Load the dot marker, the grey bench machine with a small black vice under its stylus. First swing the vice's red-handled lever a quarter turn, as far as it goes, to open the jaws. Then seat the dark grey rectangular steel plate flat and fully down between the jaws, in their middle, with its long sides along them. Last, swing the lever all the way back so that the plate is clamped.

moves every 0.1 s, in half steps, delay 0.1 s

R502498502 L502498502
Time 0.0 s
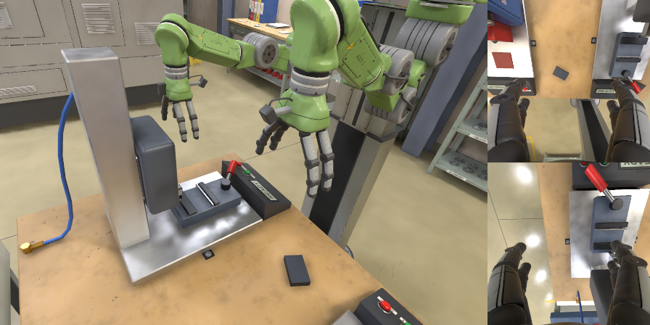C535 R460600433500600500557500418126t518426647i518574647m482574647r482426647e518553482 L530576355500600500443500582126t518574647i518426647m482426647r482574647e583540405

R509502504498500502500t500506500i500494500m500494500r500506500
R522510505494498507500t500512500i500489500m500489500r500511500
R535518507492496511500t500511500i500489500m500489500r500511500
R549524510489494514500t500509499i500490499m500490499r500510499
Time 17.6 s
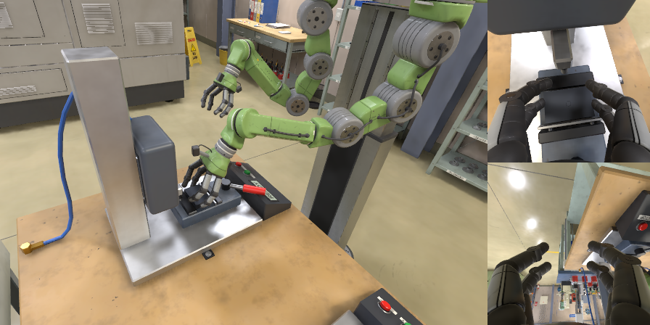C535 R478616500460582459571500430060t518462646i518538647m482538647r482462647e566611524 L475638400448581474456500590050t518533647i518467646m482455647r482545647e583592434

hold
L504500501500500500500
hold
hold
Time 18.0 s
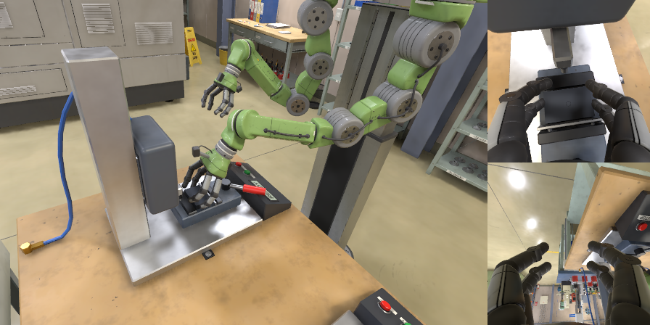C535 R479616500460582459571500430060t518462646i518538647m482538647r482462647e566611524 L475638400447581474456500590050t518533647i518467646m482455647r482545647e583592434

Lm500545488r500455488
Lm500489500r500511500
Lm500486499r500514499
Lm500486498r500514498
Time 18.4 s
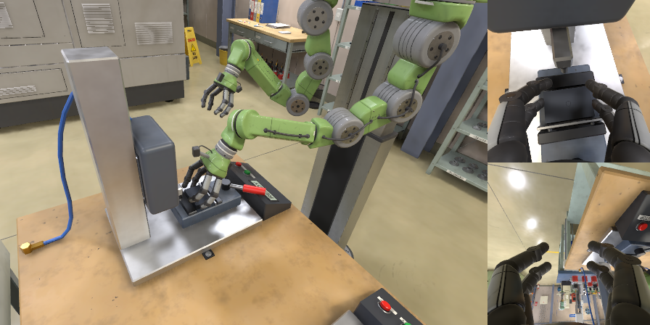C535 R479616500460582459571500430060t518462646i518538647m482538647r482462647e566611524 L475638400447581474456500590050t518533647i518467646m482452648r482548648e583592434

Lm500487498r500513498
Lm500494500r500507500
Lm500498501r500502501
Lm500502501
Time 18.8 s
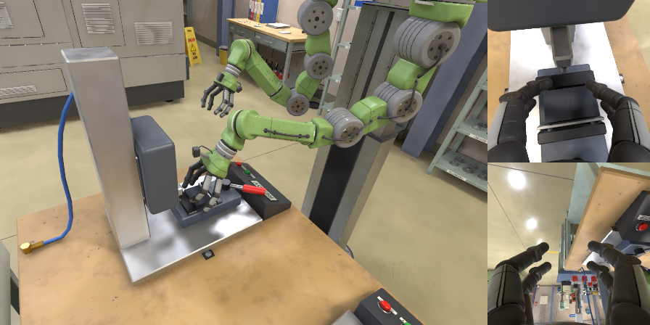C535 R479616500460582459571500430060t518462646i518538647m482538647r482462647e565611524 L475638400447581474456500590050t518533647i518467646m482437646r482563646e583592434

Lm500502500r500498500
hold
hold
hold
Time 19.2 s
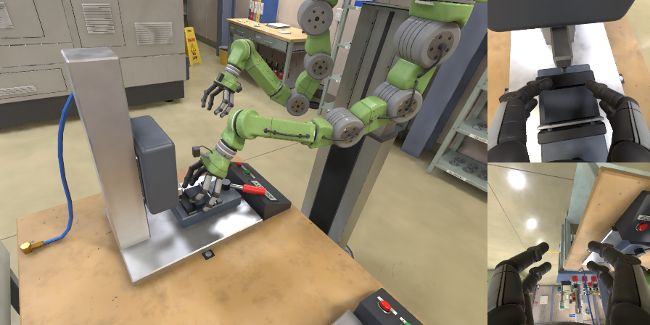C535 R479616500460582459571500430060t518462646i518538647m482538647r482462647e565611524 L475638400447581474456500590050t518533647i518467646m482439647r482561647e583592434

hold
hold
L502498498
hold
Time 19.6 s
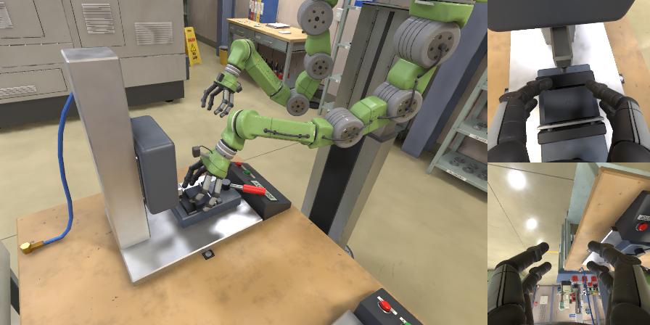C535 R479616500460582459571500430060t518462646i518538647m482538647r482462647e565611524 L475638400447581474456500590050t518533647i518467646m482439647r482561647e583592434

hold
hold
L507474504t500505500i500495500m500506500r500494500
L515448507m500511500r500489500
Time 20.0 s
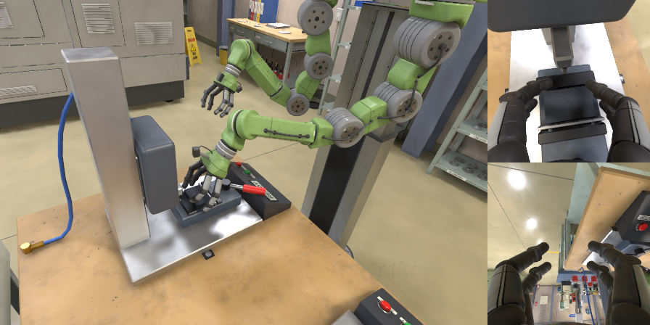C535 R479616500460582459571500430060t518462646i518538647m482538647r482462647e565611524 L475638400447581474456500590050t518533647i518467646m482440647r482560647e583592433

L538436512m500512500r500488500
L566442518500498500500m500512500r500488500
L590462521500496500500m500512500r500488500
L606484522500494500500t500498499i500503500m500502500r500497500
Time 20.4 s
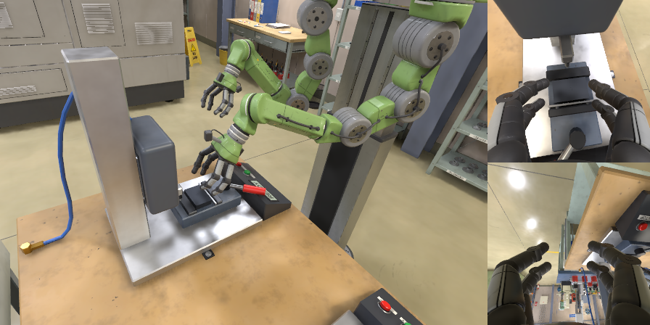C535 R478616500460582459571500430060t518462646i518538647m482538647r482462647e565611524 L487625404447580473455500589059t518538647i518462646m482456647r482544646e594593436

L612496521500494498500t500492499i500511499m500508500r500492500
L614500522500494498500t500501500i500499500m500504500r500496500
L608506521500494498500m500504500
L598518519
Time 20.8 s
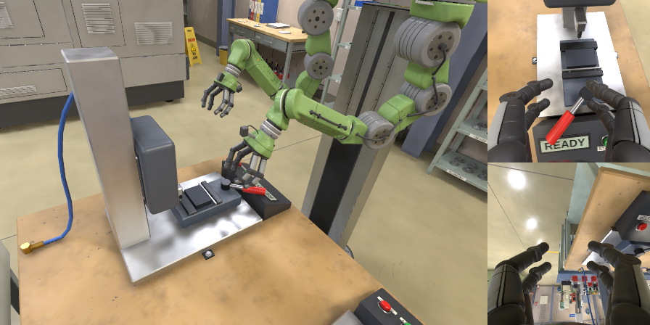C535 R479616500460582459571500430060t518462646i518538647m482538647r482462647e565611524 L511625409448581472451499587056t518537647i518464646m482461647r482539647e616596441

L565540512498496498500
L529558510
L502548531
L489526555
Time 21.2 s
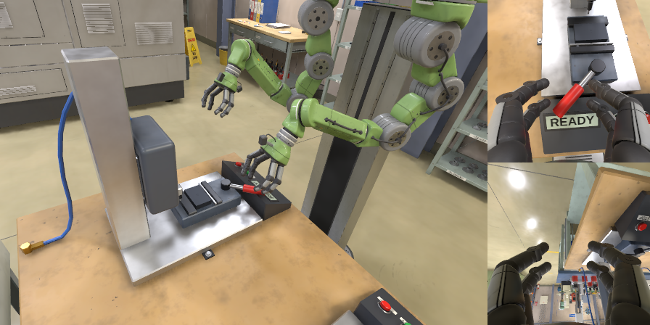C535 R479616500460582459571500430060t518462646i518538647m482538647r482462647e565611524 L519634413449581470450500586060t518538647i518462646m482461647r482539647e625598443

L481508570
L479506579m500506500
L475504583m500510500
L465502580m500514500
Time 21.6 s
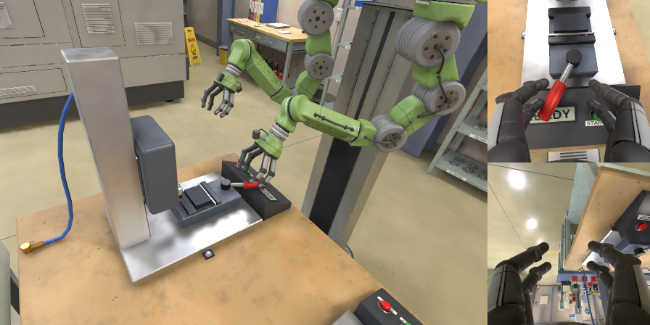C535 R479616499460582459571500430060t518462646i518538647m482538647r482462647e565611523 L515635425450581469450501586060t518538647i518462646m482452647r482539647e623599443

R500500502 L454504574m500516499
L447504567m500518499
L448502554m500520499
L452502543m500519499
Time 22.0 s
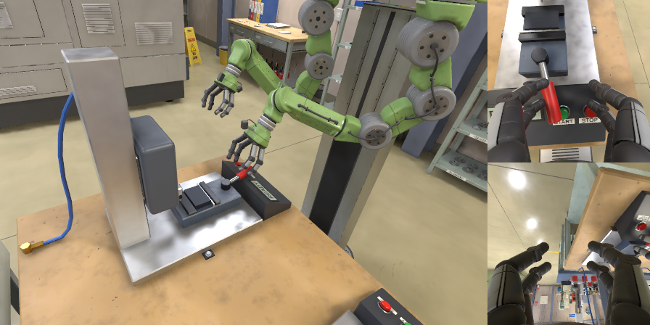C535 R479616500460582459571500430060t518462646i518538647m482538647r482462647e565611524 L506635440450581469449502586060t518538647i518462646m482455646r482539647e612599444

L459502532m500519499
L464502525m500519499
L478502518504502503500m500520499
Lm500521498
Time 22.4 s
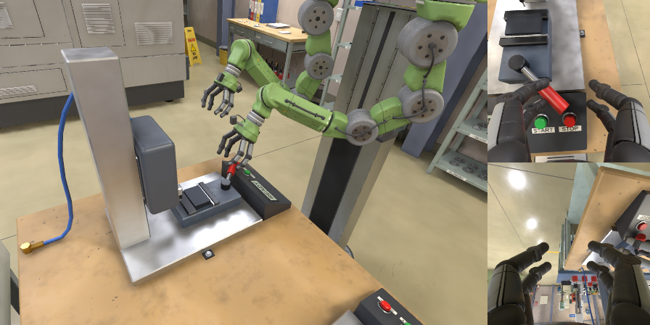C535 R479616500460582459571500430060t518462646i518538647m482538647r482462647e565611524 L498635445450581469449502586060t518538647i518462646m482456646r482539647e603597447

Lm500523498
Lm500525497
L496500501t500504500i500496500m500521498r500503500
L506482501t500510500i500490500m500516499r500509500
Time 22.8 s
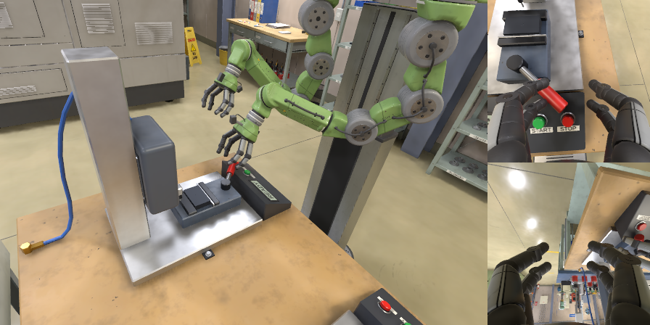C535 R479616500460582459571500430060t518462646i518538647m482538647r482462647e565611524 L498635446450581469449501586060t518538647i518462646m482456647r482539647e602597447

R500500502 L519458498m500514499r500509500
L528432485m500504500
L535416471m500487501
L550418455m500484501
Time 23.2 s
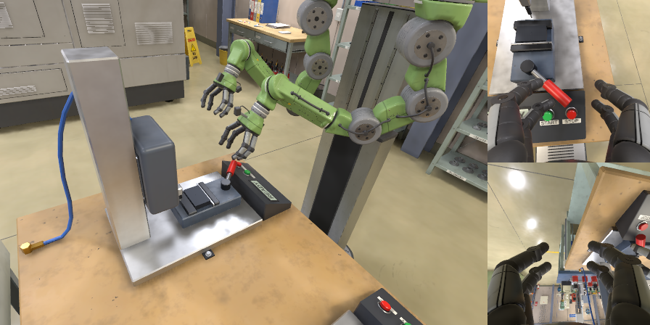C535 R478616500460582459571500430060t518462646i518538647m482538647r482462647e565611524 L502623443449581471450500587079t518548647i518453646m482466647r482547647e607595446

L561432443m500487500
L556450448m500493499
L541466462
L521482478
